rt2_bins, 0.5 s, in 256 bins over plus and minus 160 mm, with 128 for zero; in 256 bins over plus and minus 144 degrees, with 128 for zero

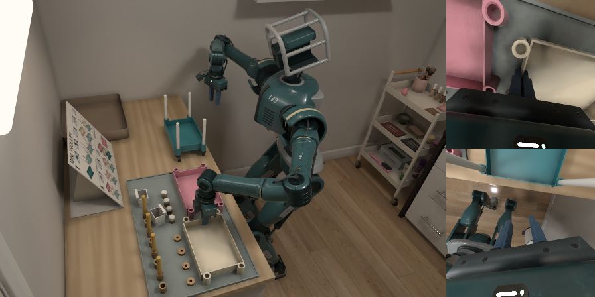R 303 -197 222, 1 0 -100, 48 -88 0, 34. L 438 351 30, 2 0 -100, -15 99 -1, 3. Base. Camera 618 1195 1049, -21 -76 -61, -98 21 7

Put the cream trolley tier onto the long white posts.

0 128 128 128 128 128 128 176 127 128 177 128 128 128 255 128 128 128
